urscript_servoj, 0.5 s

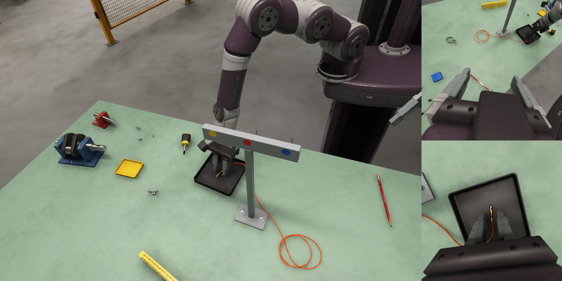R joints 56 56 0 109 82 8 69, 339 -538 20, 26 -12 -96, -41 -91 0, 26. L joints -25 -3 28 137 -47 -34 18, 333 -43 227, 38 -64 -67, -86 -51 0, 94. Torso joints 762. Camera 874 -365 752, -65 -23 -72, -20 97 -13
servoj([0.9690, 0.9692, 0.0016, 1.8951, 1.4226, 0.1483, 1.1964]) # right
rq_move(184) # right
servoj([-0.4405, -0.0529, 0.4893, 2.3904, -0.8279, -0.5963, 0.3121]) # left
rq_move(0) # left
set_torso([0.762])

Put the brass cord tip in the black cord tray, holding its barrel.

servoj([0.9766, 0.9059, -0.0725, 1.9955, 1.2735, 0.1626, 1.3411]) # right
rq_move(132) # right
servoj([-0.4398, -0.0535, 0.4897, 2.3912, -0.8280, -0.5970, 0.3116]) # left
